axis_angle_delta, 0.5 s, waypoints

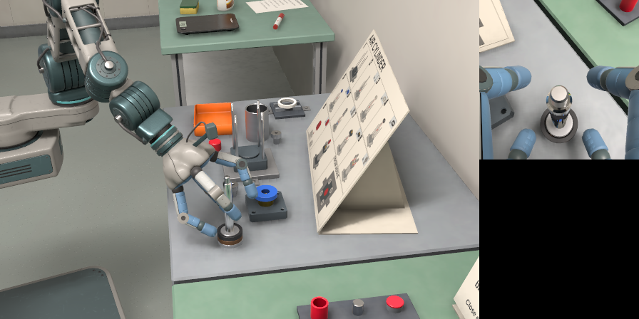R 421 -545 73, 48 -51 -71, -86 -12 -50, 83, tips 0 -51 157, 51 0 157, 0 51 157, -51 0 157. Base. Camera 98 -1490 767, 30 81 -51, 93 -37 -4

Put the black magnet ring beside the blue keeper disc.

position: 1.1 -1.2 -2.2; rotation: -0.16 0.76 0.63 0.3; gripper: 8.3; thumb: 0.0 0.0 0.0; index: 0.0 0.0 0.0; middle: 0.0 0.0 0.0; ring: 0.0 0.0 0.0
base: 0.0 0.0 0.0
